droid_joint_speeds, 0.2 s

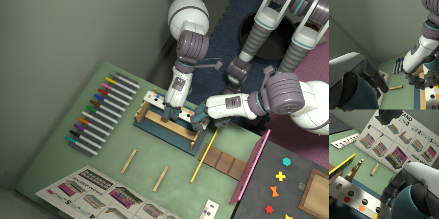R joints 18 29 -21 127 10 -76 28, 564 -161 98, 10 2 -99, 99 11 10, 37, tips 21 27 153, 30 84 155, 6 84 154. L joints 43 25 -35 125 38 -75 -3, 593 -29 241, 23 -11 -97, -55 80 -23, 40, tips 21 -28 153, 30 -88 155, 6 -88 154. Torso joints 525. Camera 927 47 1147, -30 -22 -93, -57 82 -1

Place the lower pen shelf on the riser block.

[0.06, -0.01, -0.01, -0.03, 0.11, -0.15, -0.02, 0.82, 0.000, 0.000, 0.000, 0.000, 0.000, 0.000, 0.000, 0.000, 0.000, 0.00, 0.00, 0.00, 0.00, 0.00, 0.00, 0.00, 0.66, 0.000, 0.000, 0.000, 0.000, 0.000, 0.000, 0.000, 0.000, 0.000, 0.000]
